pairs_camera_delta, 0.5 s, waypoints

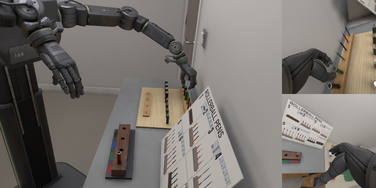R -193 -19 603, -2 89 46, 81 29 -51, 81, tips 13 -10 103, 18 89 104, 3 90 105, -11 90 102, -24 88 86. L 234 -40 1177, -2 89 46, -72 -33 61, 24, tips 12 -21 104, 20 -57 105, 5 -58 106, -9 -34 55, -18 -33 50. Base. Camera 616, 2 -89 -46

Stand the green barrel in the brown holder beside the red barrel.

R: position x=+0 y=+0 z=+0 rotation rx=+0.0 ry=+0.1 rz=-0.1 | L: position x=-3 y=+35 z=+14 grip=+1 thumb thumb_x=+0 thumb_y=+0 thumb_z=+0 index index_x=+0 index_y=+0 index_z=+0 middle middle_x=+0 middle_y=+0 middle_z=+0 little little_x=+1 little_y=+0 little_z=-1 | base forward=+0 left=+0 turn_left=+0.0
